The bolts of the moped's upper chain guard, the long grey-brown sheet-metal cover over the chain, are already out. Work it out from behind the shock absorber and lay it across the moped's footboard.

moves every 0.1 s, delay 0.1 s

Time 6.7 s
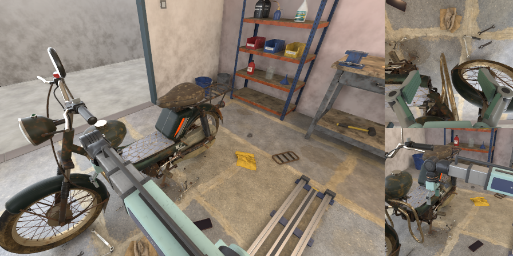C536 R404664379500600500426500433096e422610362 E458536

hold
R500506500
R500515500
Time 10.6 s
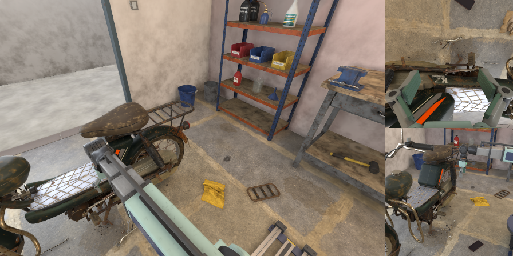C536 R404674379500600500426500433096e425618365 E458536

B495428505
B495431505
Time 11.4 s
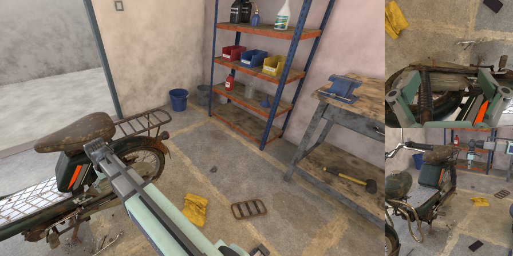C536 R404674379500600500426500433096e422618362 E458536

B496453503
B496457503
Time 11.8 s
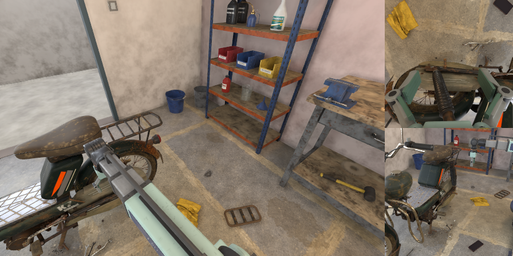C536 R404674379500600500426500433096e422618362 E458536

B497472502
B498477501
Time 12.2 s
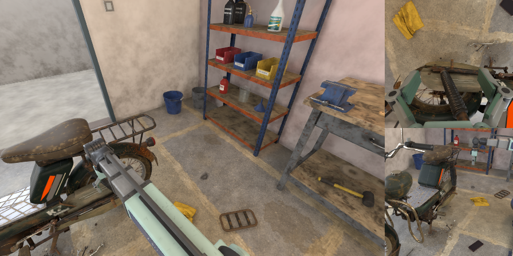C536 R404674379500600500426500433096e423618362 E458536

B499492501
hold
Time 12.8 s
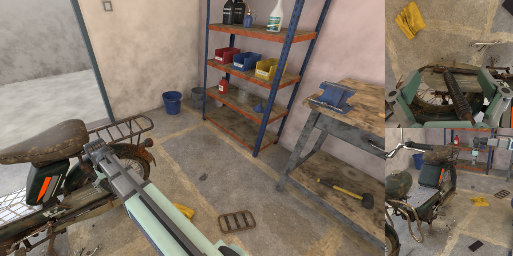C536 R404674379500600500426500433096e423618362 E458536

E568507
E601510
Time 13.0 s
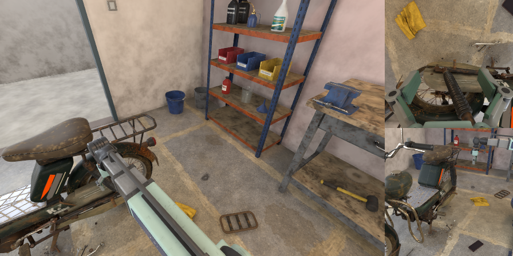C536 R410673383500600500423500436096e428618365 E460537

E622512
E626513
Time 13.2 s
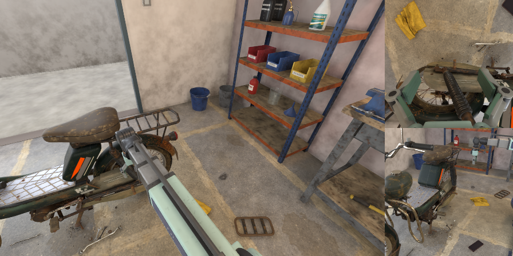C538 R451673400500600500410500457096e464617379 E475538

E612512
E582509
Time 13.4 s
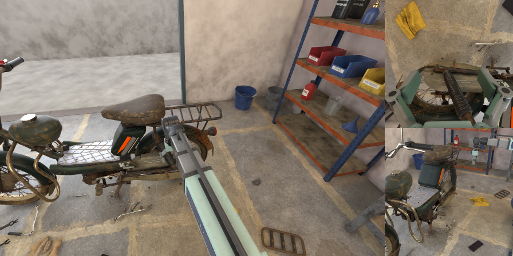C539 R487673407500600500403500476096e495617383 E487539

hold
hold
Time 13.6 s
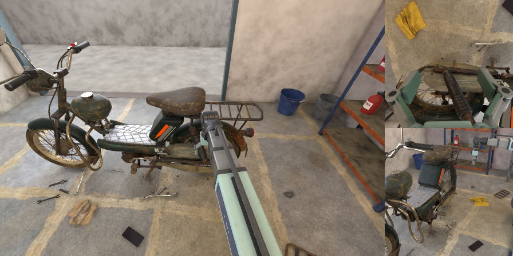C540 R525672406500600500400500498096e528616381 E499541

hold
hold
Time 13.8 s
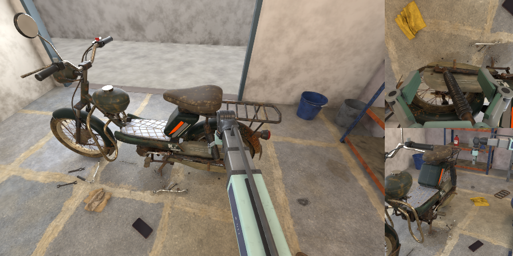C541 R537672404500600500400500504096e538616379 E503541

hold
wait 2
R505504502498503503500
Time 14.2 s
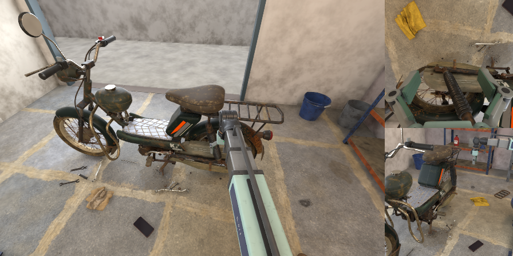C541 R538672404500600500400500505096e539616379 E503541

R511508505496506506500
R519514508494510510500
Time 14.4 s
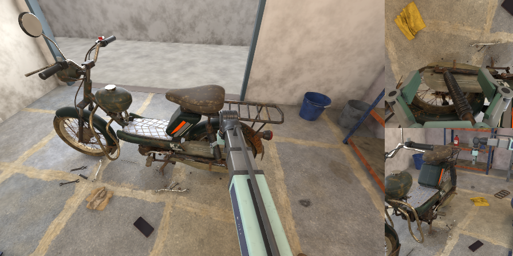C541 R539672404498600499400498506096e539616379 E503541

R524517510492512512500
R527520511491514514500
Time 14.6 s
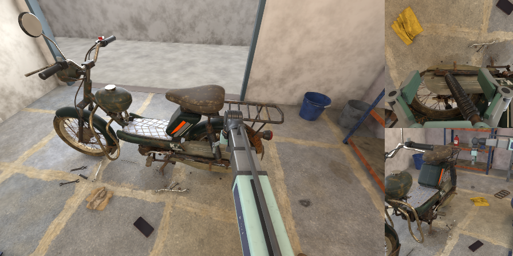C541 R542675406492600496401493513096e544618382 E503541

R528520512490514515474
R528520512490515515500
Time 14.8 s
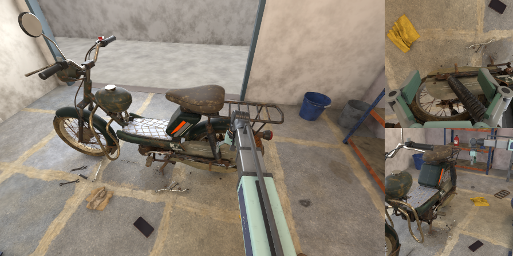C541 R548679408481598490404484524095e557624389 E503541

R528521512490515515500
R528521513490515515500
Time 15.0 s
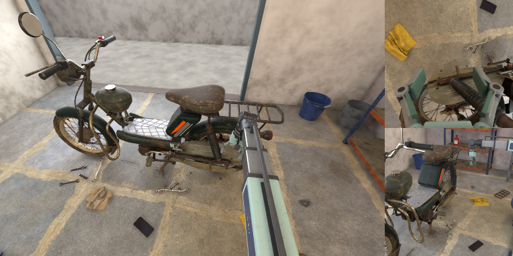C541 R553683410471595486409477534070e565628393 E503541

R528521513490515515500
R528520514490515515500
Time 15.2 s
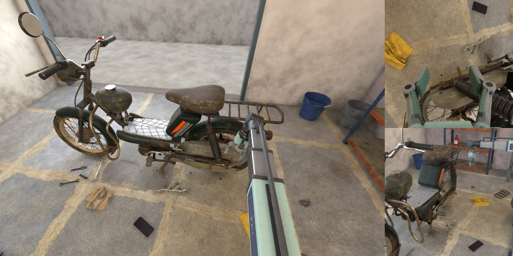C541 R558686412461591484415471543070e575633397 E503541

R527520513490514515500
R527520514491514515500
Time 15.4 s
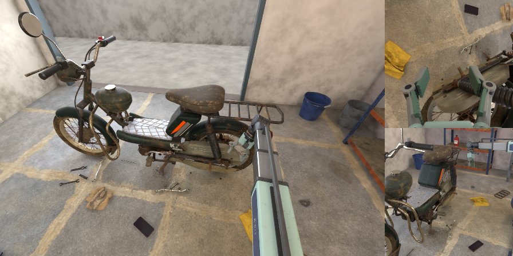C541 R561689414454587482420468550070e579636399 E503541

R527521513490515515500
R528521514490515515500
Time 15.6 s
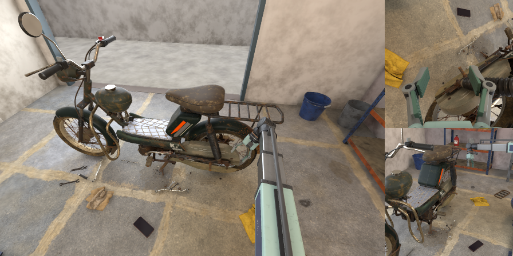C541 R567693417442580482430463561070e592645404 E503541

R528521514490515515500
R527520515491515515500
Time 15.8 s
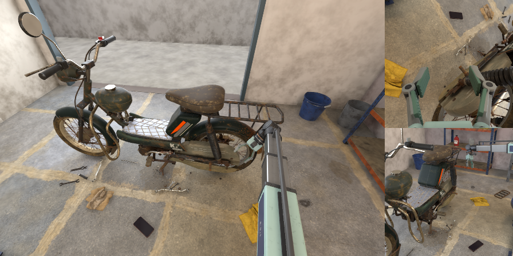C541 R571696419436575482437462567070e596648405 E503541

R527521515491515515500
R526521516490515515500
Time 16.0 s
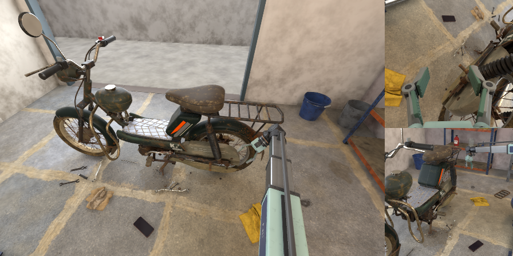C541 R576701422426566485449460576070e609658408 E503541

R527521517490515515500
R526521517490515515500
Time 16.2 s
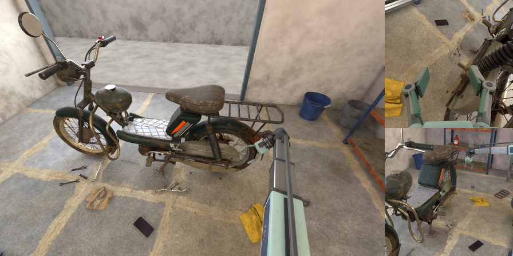C541 R580703424421560488457460581070e613662409 E503541

R526521517490515515500
R525522517490515515500
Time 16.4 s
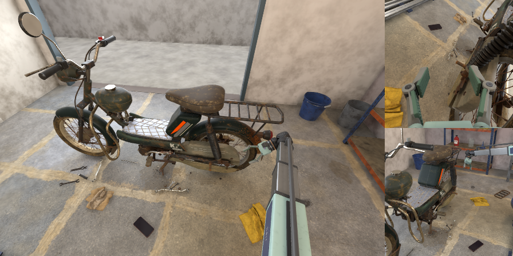C541 R584707427415552492468462587070e620669410 E503541

R525521518490515515500
R524522519491515515500
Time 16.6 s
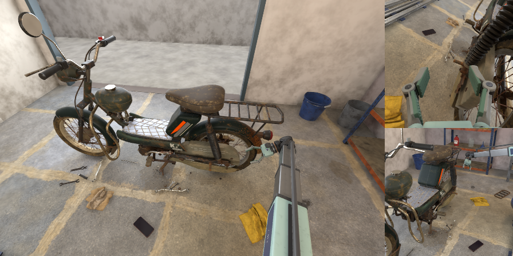C541 R589711430410544497480465592070e627677411 E503541

R523522520491515515500
R522523521490515515500
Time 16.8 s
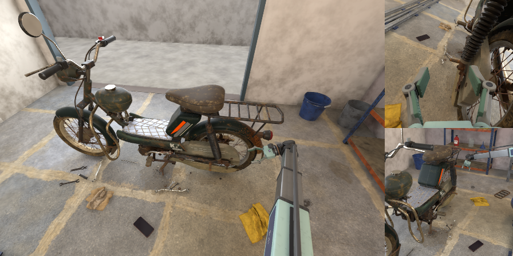C541 R594716434406533504494470595070e636688412 E503541

R521522523490515515500
R518523525490515515500
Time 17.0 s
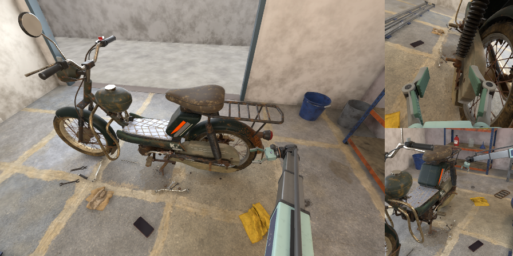C541 R596718437404527509502475597070e638692412 E503541

R515522527491515515500
R507521529490515516500
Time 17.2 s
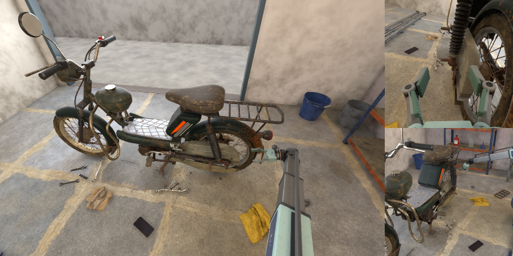C541 R600723443403517518515483597070e643704413 E503541

R499518530491514515500
R486514530491512513500
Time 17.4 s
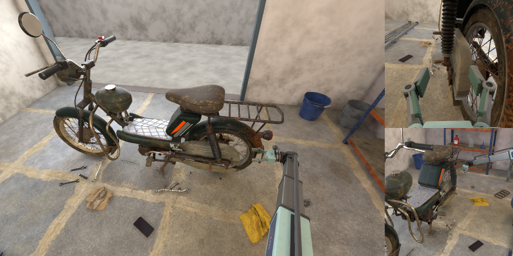C541 R601726447404511524523489597070e644707413 E503541

R475509530493510511500
R466506528
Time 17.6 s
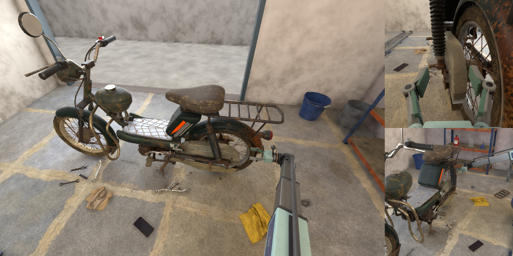C541 R597728453405504531531497595070e640715416 E503541

R462504527498502504500
R461503525500499501500
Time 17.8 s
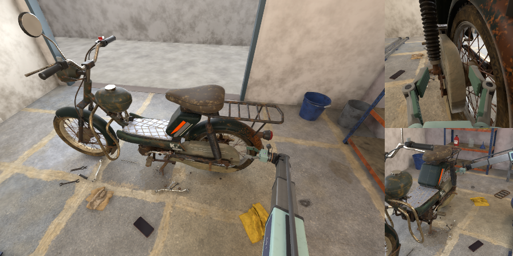C541 R591729458406502533533500594070e634717419 E503541

R462503522500498501500
R464504517500497500500
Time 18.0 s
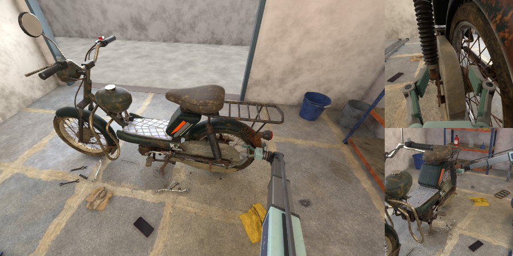C541 R586730461405501532532500595070e631718422 E503541

R466504514500497501500
R469504511500497500500
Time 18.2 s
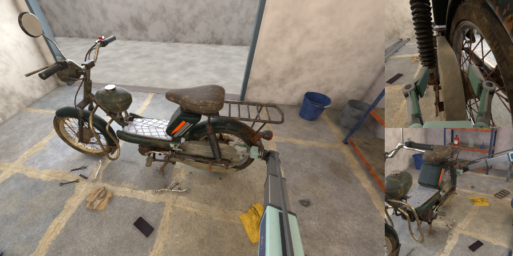C541 R578731465405501530530500595070e623719427 E503541

R471505509500498501500
R474504507500498500500
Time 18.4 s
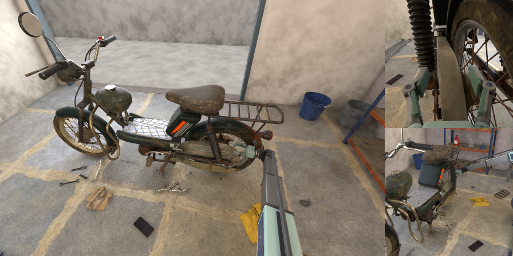C541 R574731466404501529529500596070e621719428 E503541

R478504505500498500500
R486502503
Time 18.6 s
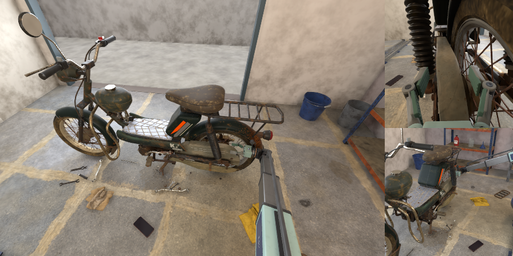C541 R568732467404500528528500596070e615720431 E503541

R494502501
hold
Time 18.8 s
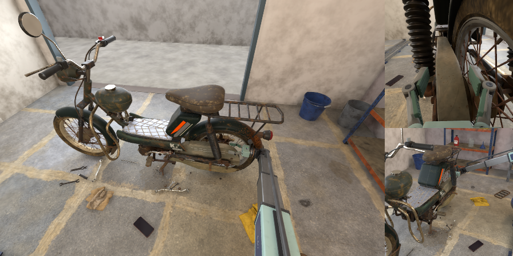C541 R567732468404500527527500596070e614720431 E503541

hold
hold
R496500500500500501500
